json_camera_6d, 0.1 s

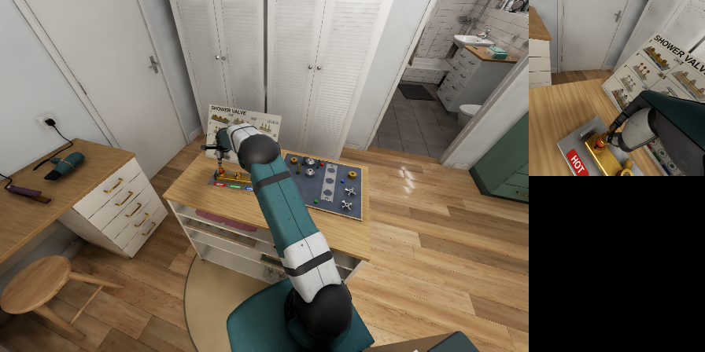R -223 -70 994, -19 76 62, -14 -65 75, 0, tips 15 36 124, 16 54 125, 7 44 68. Base. Head -21 46. Camera 774, -1 -70 -71
{"arm": {"position": [-0.223, -0.070, 0.994], "rotation": [-0.971, -0.053, -0.234, -0.145, -0.647, 0.748], "gripper": 0.000, "thumb": [0.015, 0.036, 0.124], "index": [0.016, 0.054, 0.125], "middle": [0.007, 0.044, 0.068]}, "base": [0.000, 0.000, 0.000], "head": [-0.374, 0.805]}

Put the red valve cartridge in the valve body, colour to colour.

{"arm": {"position": [-0.222, -0.064, 0.998], "rotation": [-0.970, -0.054, -0.235, -0.146, -0.646, 0.749], "gripper": 0.000, "thumb": [0.015, 0.039, 0.123], "index": [0.017, 0.050, 0.124], "middle": [0.007, 0.044, 0.069]}, "base": [0.000, 0.000, 0.000], "head": [-0.375, 0.805]}
